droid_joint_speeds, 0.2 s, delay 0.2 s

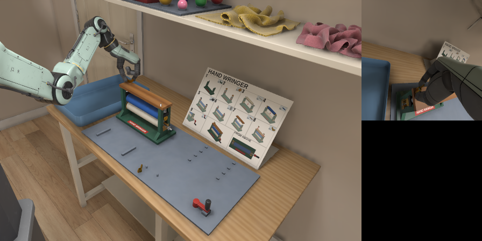R joints 31 43 72 -33 -97 58, 627 -442 208, 1 1 -100, -14 -99 -1, 7, tips 16 37 149, 22 74 150, 8 52 89, -13 49 80. Torso joints 727. Base. Camera -455 -267 713, 77 -32 -56, -34 -94 6

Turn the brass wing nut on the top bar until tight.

[-0.02, 0.33, -0.65, -0.05, -0.25, 0.87, 1.00, 0.007, 0.004, -0.002, -0.002, -0.005, -0.005, 0.000, 0.000, 0.000, 0.000, 0.000, 0.000, 0.000, 0.000, 0.000, 0.00]
